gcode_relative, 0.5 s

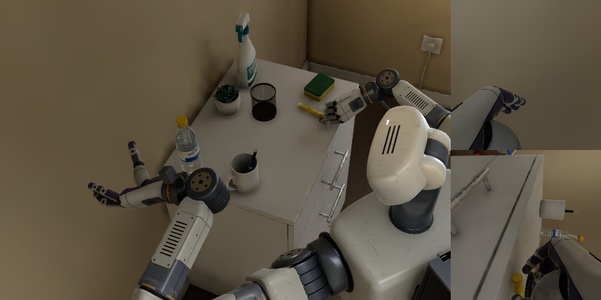R 672 -217 18, 68 41 -61, -47 88 7, 19, tips 14 23 124, 15 71 125, 6 44 74, -10 40 66, -22 39 60. L 415 470 466, 97 24 4, 20 -88 43, 96, tips 15 12 123, 21 -106 124, 4 -106 125, -13 -107 122, -28 -104 102. Base. Camera -370 485 1360, 61 -20 -76, -42 -90 -9

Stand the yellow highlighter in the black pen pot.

T1 G91 G1 X0.3 Y0.4 Z-4.9 A0.0 B0.0 C0.0 S15.4
T1 M100 (thumb) 1.0 4.3 -0.1
T1 M100 (index) -0.7 -2.2 -0.2
